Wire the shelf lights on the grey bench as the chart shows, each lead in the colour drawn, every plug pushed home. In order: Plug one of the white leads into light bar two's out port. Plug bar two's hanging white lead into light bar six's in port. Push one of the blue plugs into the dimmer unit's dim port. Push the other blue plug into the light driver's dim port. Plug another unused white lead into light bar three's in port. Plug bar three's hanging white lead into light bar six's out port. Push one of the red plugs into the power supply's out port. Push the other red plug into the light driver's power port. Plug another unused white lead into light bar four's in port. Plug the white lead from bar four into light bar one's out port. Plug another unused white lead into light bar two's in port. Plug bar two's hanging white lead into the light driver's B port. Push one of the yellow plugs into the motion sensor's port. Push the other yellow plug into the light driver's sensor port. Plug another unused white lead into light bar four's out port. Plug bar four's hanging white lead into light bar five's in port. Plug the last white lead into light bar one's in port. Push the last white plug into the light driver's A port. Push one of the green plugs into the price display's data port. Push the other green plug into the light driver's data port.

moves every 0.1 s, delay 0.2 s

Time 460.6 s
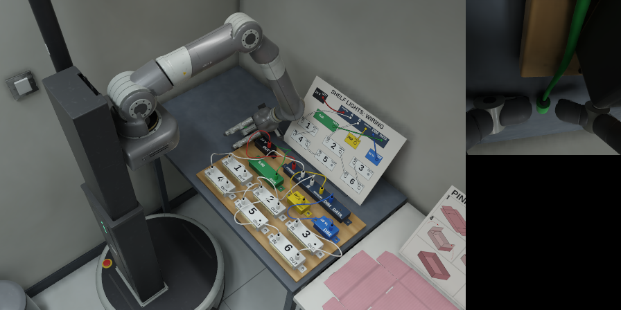C550 R514839570443575533434481427017t500479658i530625657m500519660r470624657e506700541

Rt500503500m500495500
Rt500503500m500495500
Rt500503500m500495500
R499501499500500500500t500501499m500496498r500500501
Rt500502498i500498502m500495497r500498502
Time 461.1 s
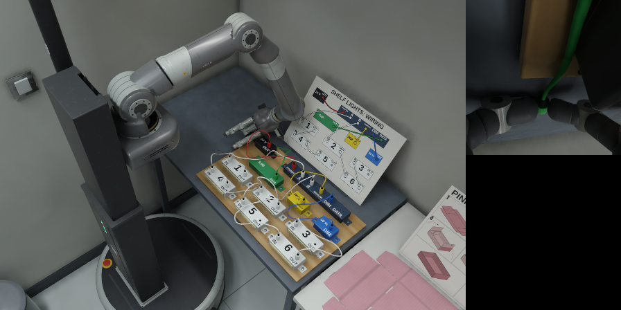C550 R514839570443575533434481427007t500483658i530625657m500513661r470624657e506700541

R500501500t500504498i500496503m500493496r500495504
Ri500495504r500493506
Rt500505498i500496503m500492496r500494505
Ri500494505m500491495r500494504
Rt500505497i500493505m500490495r500494504
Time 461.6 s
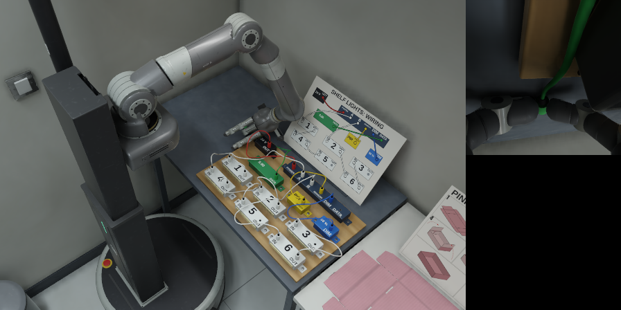C550 R514839570443575533434481427006t500483658i530620661m500513660r470619662e506700541

hold
R500500500t500506497i500496503m500489494r500497503
R500496500t500507496i500497502m500488493r500497502e501497497
R500491500i500496502m500487493r500496503
R500484500t500508496i500494504r500494504
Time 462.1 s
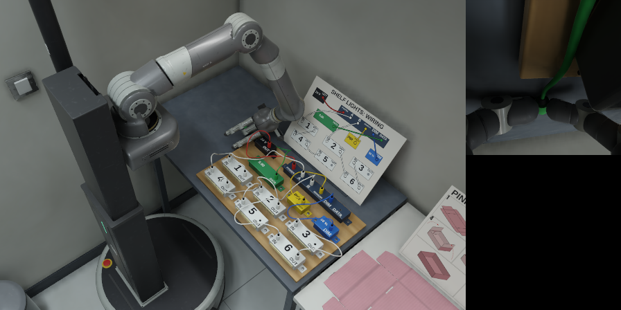C550 R514838570443575532434481427006t500483658i530612667m500513660r470612667e506700540

R499479500t500507496i500492505r500492505
R499479500i500492505r500492505
R500483500i500492504r500493504
R501490500i500494503r500494503
Ri500494503
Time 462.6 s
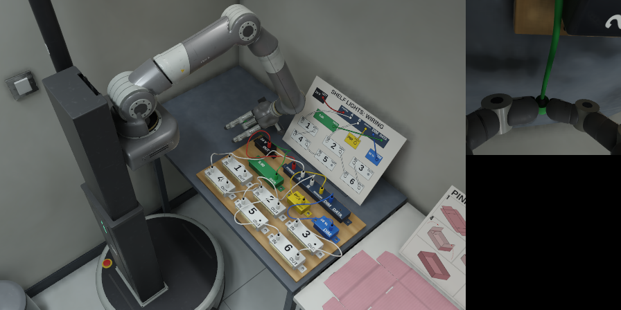C550 R514829570443575533434482427006t500483658i530602673m500513660r470602673e504691540

Ri500495502r500496502
Rr500496502
R500498500
R502489500500499499500
R504477501501498497500
